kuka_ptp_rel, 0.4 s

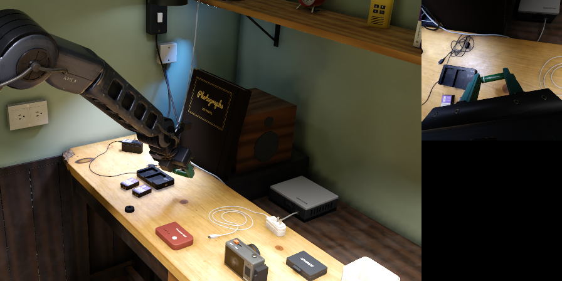R joints -46 62 19 71 -21 11 -2, 683 796 80, 21 59 -78, 94 -34 0, 49. Camera 953 -601 799, -12 91 -40, 99 16 5

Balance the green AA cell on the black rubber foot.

PTP_REL {A1 -2.93, A2 -7.26, A3 -5.32, A4 15.99, A5 1.51, A6 -10.12, A7 3.20}
GRIP(39.3)
